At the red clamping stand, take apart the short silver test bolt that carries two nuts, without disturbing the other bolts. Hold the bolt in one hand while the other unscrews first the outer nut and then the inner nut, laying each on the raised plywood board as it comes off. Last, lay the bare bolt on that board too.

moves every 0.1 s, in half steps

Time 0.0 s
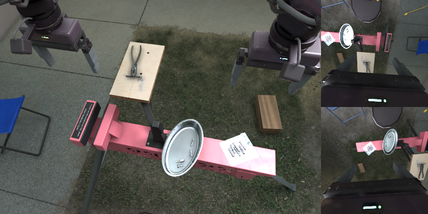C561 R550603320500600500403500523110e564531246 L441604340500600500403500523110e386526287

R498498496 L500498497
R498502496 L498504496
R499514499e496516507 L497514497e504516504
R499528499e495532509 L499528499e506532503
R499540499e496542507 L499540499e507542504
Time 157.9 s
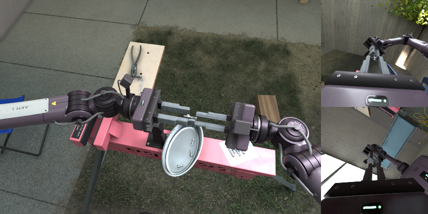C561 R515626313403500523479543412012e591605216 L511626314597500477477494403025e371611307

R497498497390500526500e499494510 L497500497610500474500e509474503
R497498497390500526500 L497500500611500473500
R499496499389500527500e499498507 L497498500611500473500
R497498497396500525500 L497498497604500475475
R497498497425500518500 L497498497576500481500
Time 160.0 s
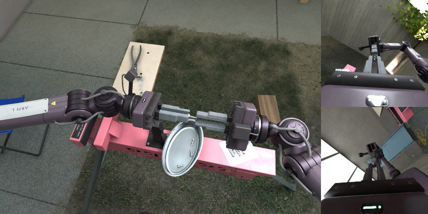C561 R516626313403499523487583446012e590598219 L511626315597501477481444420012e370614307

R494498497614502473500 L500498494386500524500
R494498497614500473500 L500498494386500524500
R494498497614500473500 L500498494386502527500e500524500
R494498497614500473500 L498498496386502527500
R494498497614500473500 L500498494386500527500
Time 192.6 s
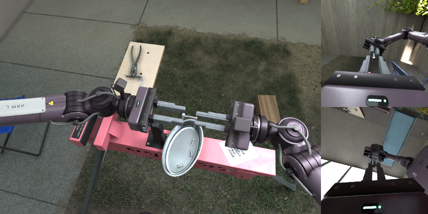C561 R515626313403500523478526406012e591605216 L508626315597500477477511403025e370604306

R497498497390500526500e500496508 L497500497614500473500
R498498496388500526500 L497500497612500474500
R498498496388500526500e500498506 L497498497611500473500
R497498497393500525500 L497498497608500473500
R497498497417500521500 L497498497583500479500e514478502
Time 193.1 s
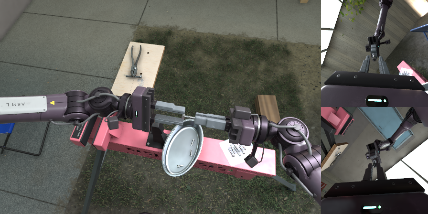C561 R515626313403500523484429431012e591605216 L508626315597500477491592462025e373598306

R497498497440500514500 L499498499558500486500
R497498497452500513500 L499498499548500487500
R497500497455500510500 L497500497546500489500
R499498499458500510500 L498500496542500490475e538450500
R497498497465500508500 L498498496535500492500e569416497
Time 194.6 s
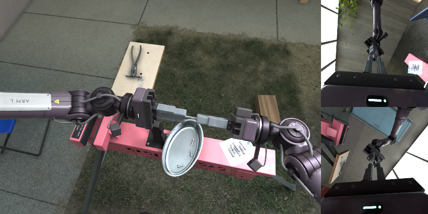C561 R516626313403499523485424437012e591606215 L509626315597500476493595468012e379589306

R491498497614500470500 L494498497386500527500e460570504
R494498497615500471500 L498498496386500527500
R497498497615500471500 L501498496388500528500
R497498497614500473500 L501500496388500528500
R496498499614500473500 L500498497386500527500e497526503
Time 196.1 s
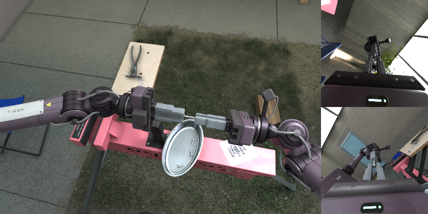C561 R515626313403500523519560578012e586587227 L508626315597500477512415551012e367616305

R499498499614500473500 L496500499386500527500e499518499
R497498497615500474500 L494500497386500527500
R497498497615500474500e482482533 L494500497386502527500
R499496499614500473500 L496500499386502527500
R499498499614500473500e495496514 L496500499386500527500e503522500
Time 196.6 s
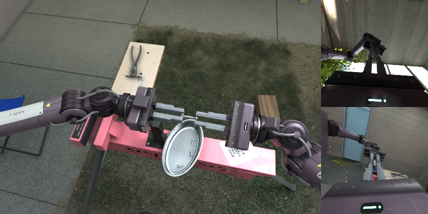C561 R515626313403500523520454586012e581580234 L508626315597500477523510597012e367622304

R497498497614500473500e506508500 L497498497386500527500
R498498496614500473500 L498498496386502527500
R498498496615500471500e500504506 L500498497386502527500
R497498500615500471500 L499498499386500527500
R499498499605500476500 L496498499396500525500e504518498
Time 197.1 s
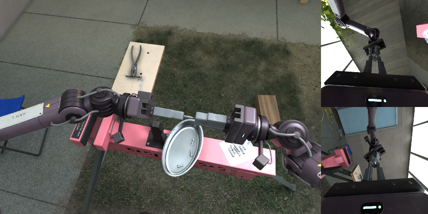C561 R515626313403500523501400507012e581580235 L508626315597500477510590543012e367629303

R497498497566500486500e499502510 L494498497435500516500
L496498499476500505500
L496498499
L496498499
L496498499
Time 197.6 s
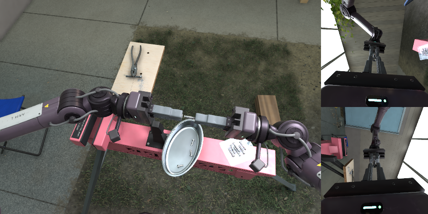C561 R515626313403500523495402478012e580579235 L507626315597500477504599514012e367630303

R497498497501500499500
hold
hold
L475502506503500508500
L451510517506500520500
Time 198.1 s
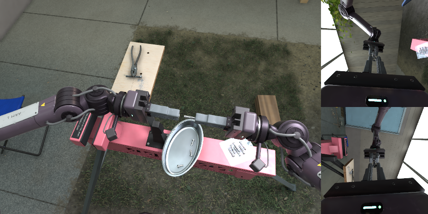C561 R515626313403500523495403478012e580579235 L504627317597505477499599516012e365629302

L447522530512498534500
L452534539515498545500
L455540548517498549500
L456542549515498551500
L456542549515498551500e526434519
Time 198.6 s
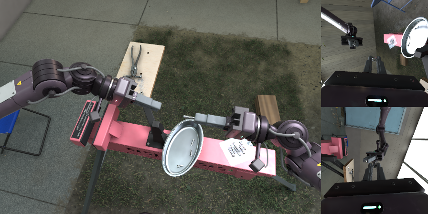C561 R515626313403500523495403478012e580579235 L491637329586547482459587528012e363615302

L453540549515498551500
L450540549514500552500
L449540551514500552500
L450540552517500552500
L449540554517500552500
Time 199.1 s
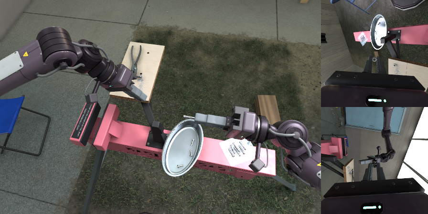C561 R515626313403500523495403478012e580579235 L477648344554584492424553539012e375598307

L446540554515500551500e574438512
L446538554515500551500e581432505
L450538552514500546500e588436501
L457538548512498542500e586456502
L473542540511500532500e577486506
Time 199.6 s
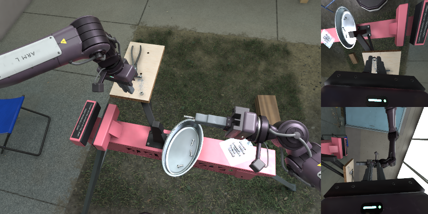C561 R515626313403500523495403478012e580579235 L465658357517599502410515542012e395582308

L488546530506500522500
L498546523505500515500
L503540517503500508500
L503530508502500504500
L499520501
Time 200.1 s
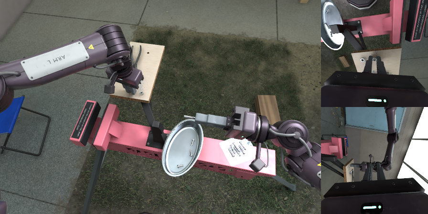C561 R515626313403500523495403478012e580579235 L465669364503600505409501542012e407585311

L497514497
L497510497
L498508496
hold
hold
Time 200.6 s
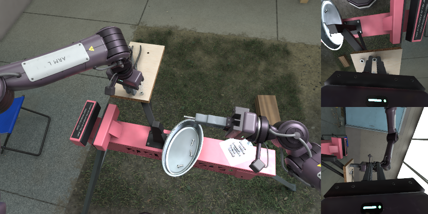C561 R515626313403500523495403478012e580579235 L464670364503600506409500542012e407586311

L498508496500500500510
L498508496500500500507
hold
hold
hold
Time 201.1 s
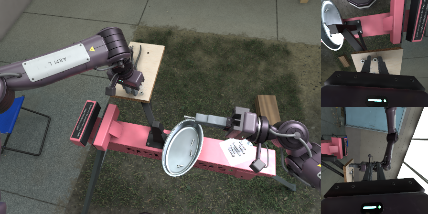C561 R515626313403500523495403478012e580579235 L465671364503600506409500542019e407586311

hold
L494494494
L490470488
L498438476501508499503e492458482
L513420457504520498500e495438470
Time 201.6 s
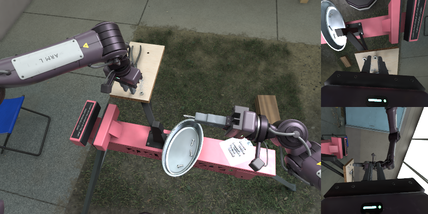C561 R515626314403500523495403478012e580579235 L465662360504600507411500546019e405582309

R498498493500500500500 L528418444508534500500e496442469
L539424438510544498500e498454470
L548430438511548497500e502458472
L551432438513550498500
L552432436511552500500
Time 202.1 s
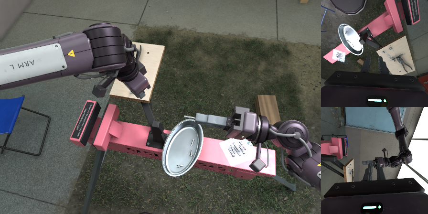C561 R515626313403500523495403478012e580579235 L477642344510598515439494579022e403567300

L553434432511552500500
L555436431514552500500
L553438432516554501500
L553440432517554502500e523464461
L553442429518554504500
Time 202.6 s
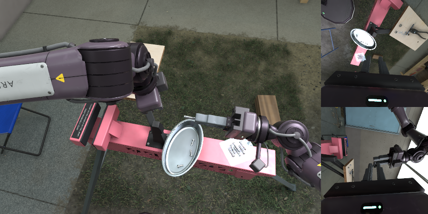C561 R515626313403500523495403478012e580579235 L493624325518596522486480597022e407557290

L555444431518552504500
L555450433517550502500
L551472449513540501500
L546502472507524501500
L538526492504512501500
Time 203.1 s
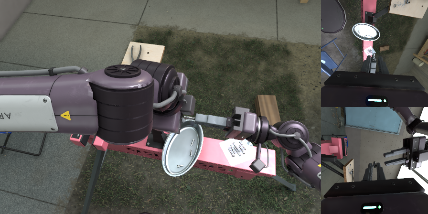C561 R515626313403500523495403478012e580579235 L507617312524593527520468593022e414552283

L531536502
L518530504
L506512500
hold
hold
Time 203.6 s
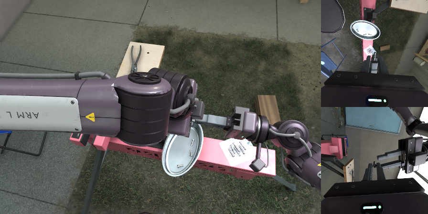C561 R515626313403500523495403478012e580579235 L512623313524593527522468592022e419554285

hold
hold
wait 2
L496498499
hold
hold
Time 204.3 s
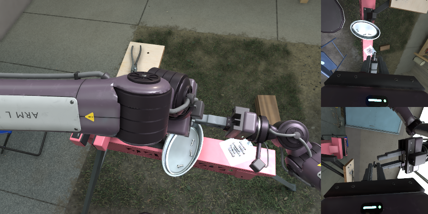C561 R515626313403500523495403478012e580579235 L512623313524593527522468592022e419554285

hold
L499506501
L500512503
L499516504
L497514503500500500478
L497508500
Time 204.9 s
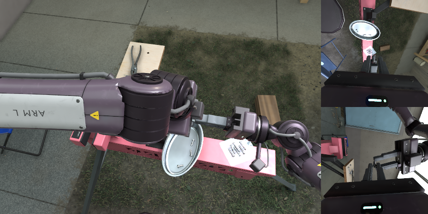C561 R515626313403500523495403478012e580579235 L512626314524593527522468592022e420555286

L497502497
hold
hold
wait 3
R496498499500500500512
hold
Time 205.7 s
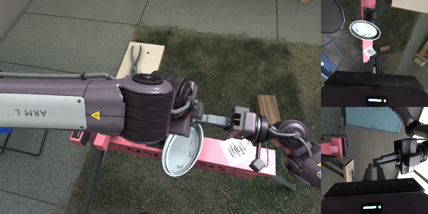C561 R515626313403500523495403478012e580579235 L512627314524593527522468592006e420555287

R497498497
hold
hold
hold
R508498494 L484498502
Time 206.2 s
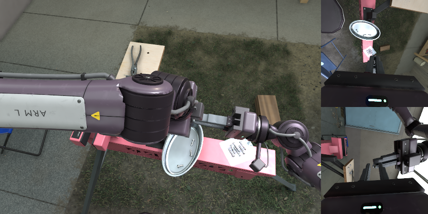C561 R516626313403500523495403478024e580579235 L512627314524593527522468592006e420555287

R529498489 L462500508
R545498487 L441506521497488497500
R549500486 L430516541491466495500
R549500486e523536467 L428526556486452495500
R546498486e525540465 L428532561483444495500
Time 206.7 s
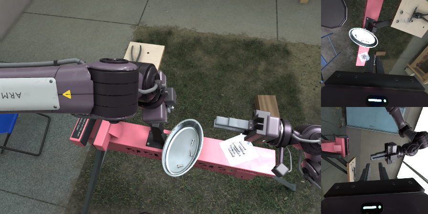C561 R529626310403500523495403478024e585585229 L495631325520595525495475597006e408559292

R535498489e516530477 L430534563483442495500
R514498491 L430534563484442493500
R498498496 L428534561486444492500
L428536561486446495500e476528519
L431538561487448496500e485526516
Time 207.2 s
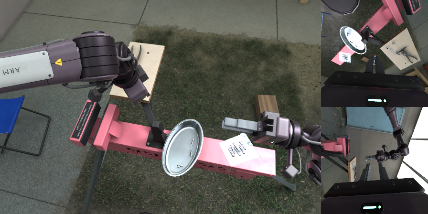C561 R532626309403500523495403478024e587588225 L478640341514597520448490585006e399566299

R498498496 L435538560490448496500e485528519
L434540558491450497500
L432540560491452497500
L434542558491454497500
L441544554493458499500
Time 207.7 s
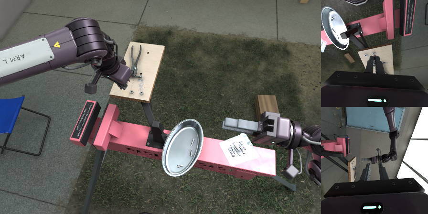C561 R532626309403500523495403478024e587588225 L459653360508598516413499549006e394575304

L453544547496466499500
L473542535497478500500
L488542524499488499500
L499542518500496500500e520520514
L503538514e522518512
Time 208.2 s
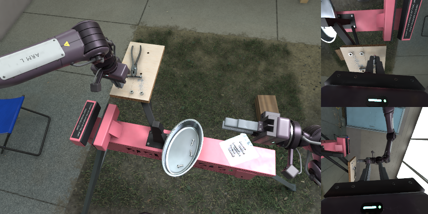C561 R532626309403500523495403478024e587588225 L454665368505599514406500535006e395582308

L503530508e516516509
L500522503
L497516500
L497510497
L497504497
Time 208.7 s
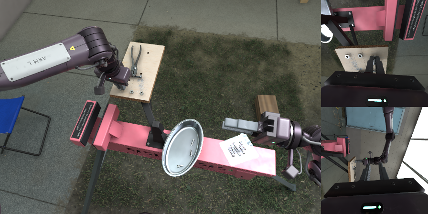C561 R532626309403500523495403478024e587588225 L455670369505599515406500535006e397585310

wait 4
R494496500
hold
hold
hold
L497504497499500499512
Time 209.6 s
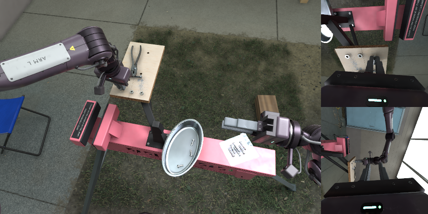C561 R532626309403500523495403478024e587588225 L455670369506599515406500535006e397585310

hold
hold
L497504497499500501500
hold
hold
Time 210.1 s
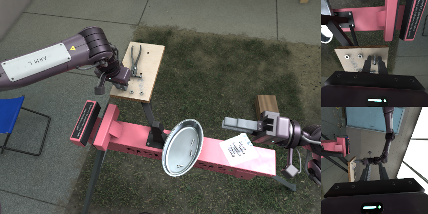C561 R532626309403500523495403478024e587588225 L455670369505599514406500535018e397585310

L496488496
L496466493
L485446481
L469438460
L455440443e445468470
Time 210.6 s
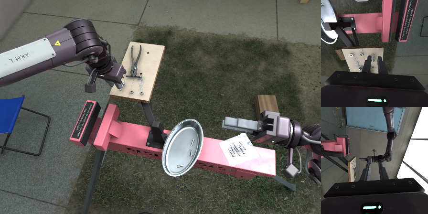C561 R532626309403500523495403478024e587588225 L451659363506599514406500535018e391580307

L447448436e438468463
L444454434e441466455
L444456434e442470453
L449460441e449478457
L461466452e464480460
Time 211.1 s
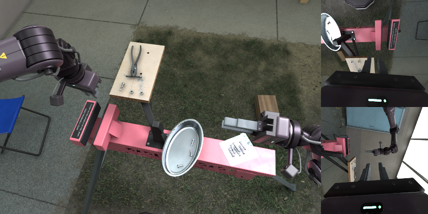C561 R532626309403500523495403478024e587588225 L437647347506599515406500535018e374572294

L474478467e482484472
Le495492490
hold
hold
L497500497
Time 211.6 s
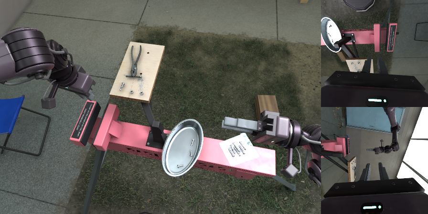C561 R532626310403500523495403478024e587588225 L435645344506599514406500535018e371570290

hold
hold
hold
hold
hold
